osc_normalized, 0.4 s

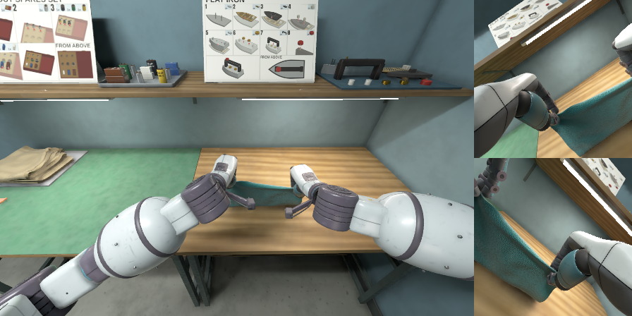R 684 -216 918, 44 -11 -89, 90 9 43, 2, tips 21 42 154, 25 66 155, 5 63 156. L 685 24 961, 47 -5 -88, -88 10 -47, 0, tips 21 -46 154, 29 -68 156, 5 -66 155. Base. Head 0 37. Camera 224 0 1403, 80 0 -60, 0 -100 0

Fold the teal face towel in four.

[-0.217, 0.002, -0.217, -0.011, 0.115, 0.001, 1.00, 0.000, 0.000, 0.000, 0.000, 0.000, 0.000, 0.000, 0.000, 0.000, -0.216, 0.000, -0.220, 0.007, 0.111, 0.000, 1.00, 0.000, 0.000, 0.000, 0.000, 0.000, 0.000, 0.000, 0.000, 0.000, 0.000, 0.000, 0.000, 0.000, 0.000]
